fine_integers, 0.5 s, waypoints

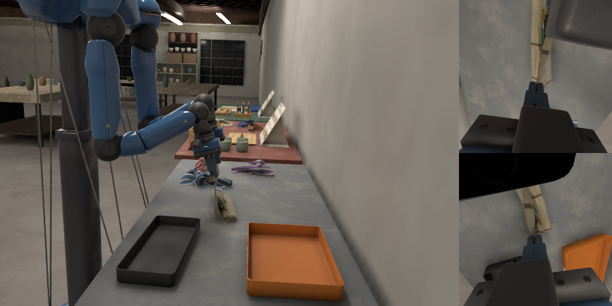R 407 -91 956, 26 0 -97, 97 0 26, 3. L 408 41 974, 26 0 -97, -97 0 -26, 2. Base. Camera 523 -1439 1342, -4 97 -22, 100 5 4
40654,-9072,95576,20875,20795,2807,256,40828,4128,97442,-20781,20807,-2703,189,0,0,0

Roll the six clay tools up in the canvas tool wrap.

40820,-9063,96006,20856,20775,2831,575,41128,4086,98501,-20767,20805,-2715,558,-7,-26,4
